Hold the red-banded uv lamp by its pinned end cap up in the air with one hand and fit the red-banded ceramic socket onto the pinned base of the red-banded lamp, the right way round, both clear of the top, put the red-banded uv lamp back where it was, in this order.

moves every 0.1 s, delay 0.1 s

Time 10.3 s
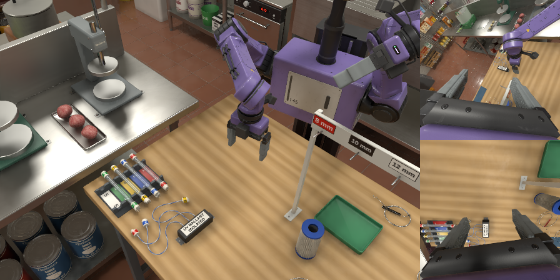C546 R520698431500600500582500443094e511651514 L561617404419558494534555576094e617635474

B510500500
B510500500
B510500500
B511500500
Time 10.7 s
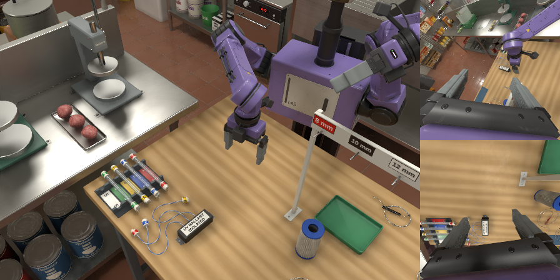C546 R517698427500600500582500443094e508651510 L558617400419558494534555576094e614635470

B511500500
B511500500
B511500500
B511500500
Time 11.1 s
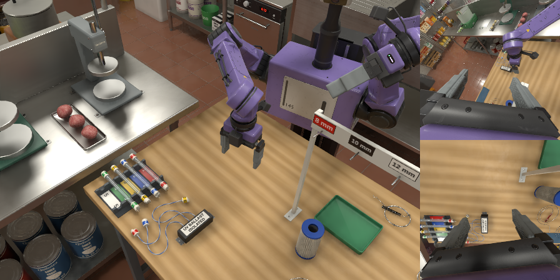C546 R515698423500600500582500443094e505651506 L556617397419558494534555576094e611635466

B511500500
B510500500
B510500500
B510500500
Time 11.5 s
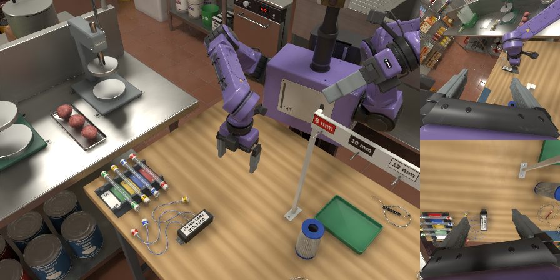C546 R512698419500600500582500443094e503651503 L553617392419558494534555576094e609635463

B509500500
B508500500
B507500500
B507500500
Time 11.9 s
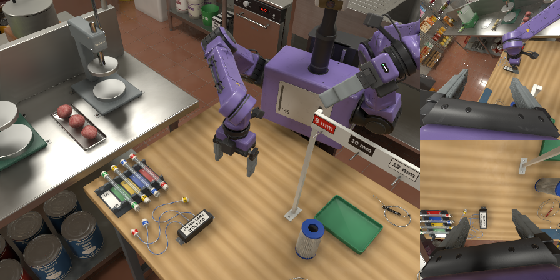C546 R510698417500600500582500443094e501651500 L551617390419558494534555576094e607635460

B506500500
B505500500
B504500500
B504500500
